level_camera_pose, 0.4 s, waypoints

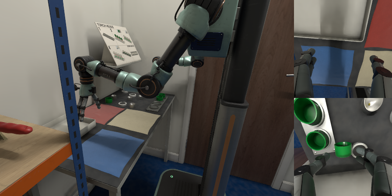R 89 388 1328, 0 100 0, -89 1 45, 63, tips 0 -41 145, 12 40 147, -12 40 147. L -273 341 716, 0 100 0, 32 0 95, 126, tips 0 75 145, 12 -74 147, -12 -74 147. Base. Camera 1216, 1 34 94, 100 -3 0
R522597582500600500411501545063t500500500i500500500m500500500 L432585429500600500532500595126t500500500i500500500m500500500 B500500500

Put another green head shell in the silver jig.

R522608582500600500411501545064
